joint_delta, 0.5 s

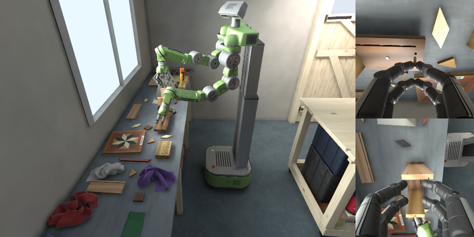R joints -32 47 53 15 63 -151 -85, 574 108 1116, 0 0 -100, -100 1 0, 26, tips 18 -21 147, 18 22 147, -18 21 147, -18 -21 146. L joints 24 -8 62 53 42 -106 -80, 576 375 914, 37 0 -93, 1 100 0, 1, tips 19 8 147, 18 -9 147, -18 -6 146, -18 7 146. Torso joints 743. Base. Camera 265 1667 1729, 11 -85 -51, -99 -11 -5

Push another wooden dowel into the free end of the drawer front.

R500500500500500500500501t500500500m500500500r500500501 L502500492500496511493499t500495498i500507497m500504498r500496498 B500500500
